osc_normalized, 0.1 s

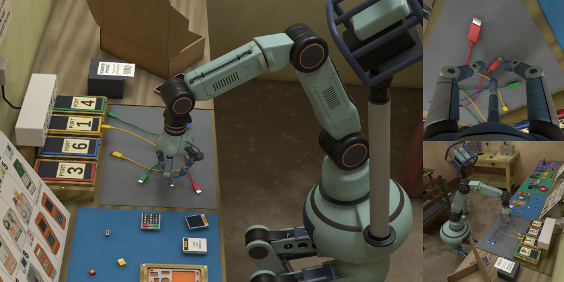R 485 128 34, -1 -2 -100, 97 23 -1, 35, tips 0 -26 146, 22 13 146, -22 13 146. Base. Camera 556 1529 1227, -9 -79 -61, -99 5 9

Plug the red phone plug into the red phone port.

[-0.001, 0.005, -0.020, 0.016, -0.002, -0.051, 0.49, 0.000, -0.012, 0.003, 0.021, 0.013, 0.009, -0.022, 0.013, 0.009, 0.000, 0.000, 0.000]
